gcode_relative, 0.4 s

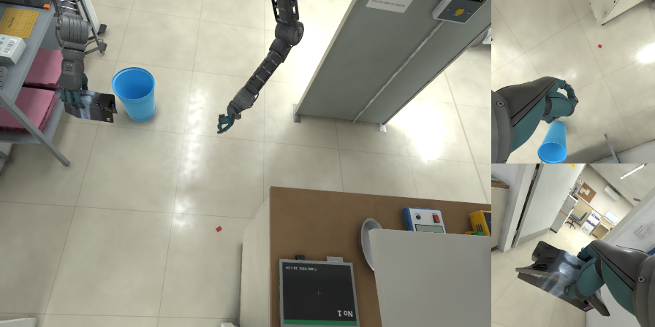R 532 -328 1022, 21 0 -98, 98 -2 21, 30, tips 15 23 125, 21 67 125, 4 68 125, -13 63 122. L 357 111 719, 16 -87 -46, 9 -46 89, 0, tips 33 -78 94, 28 -110 121, 6 -40 64, -10 -37 59. Base. Camera 1102 145 1910, -42 10 -90, -8 99 15

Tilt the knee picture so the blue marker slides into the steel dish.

T1 G91 G1 X0.0 Y0.0 Z0.0 A0.0 B0.0 C0.0 S14.7
M100 (base) 5.6 0.2 1.3
